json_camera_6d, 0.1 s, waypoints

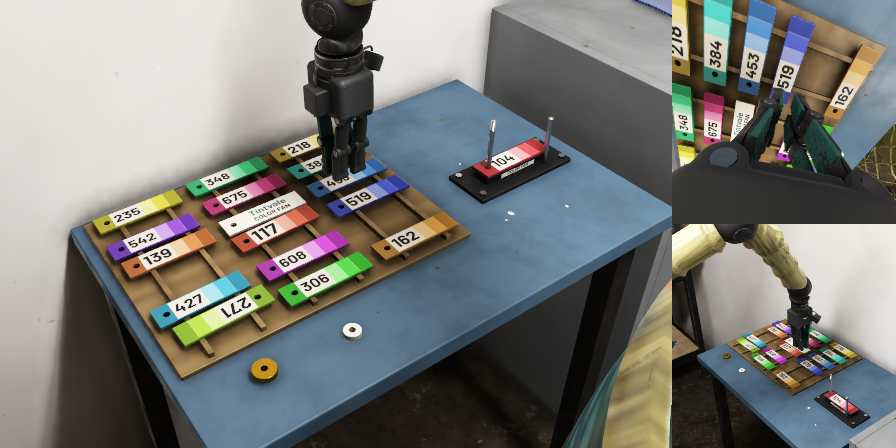R 11 -89 1071, 4 78 63, 57 50 -65, 12. Base. Camera 1500, -3 -77 -64
{"arm": {"position": [0.011, -0.089, 1.071], "rotation": [0.821, -0.384, 0.422, 0.570, 0.497, -0.654], "gripper": 0.012}, "base": [0.000, 0.000, 0.000]}

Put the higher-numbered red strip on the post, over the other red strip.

{"arm": {"position": [-0.016, -0.079, 1.065], "rotation": [0.835, -0.367, 0.410, 0.549, 0.514, -0.659], "gripper": 0.012}, "base": [0.000, 0.000, 0.000]}
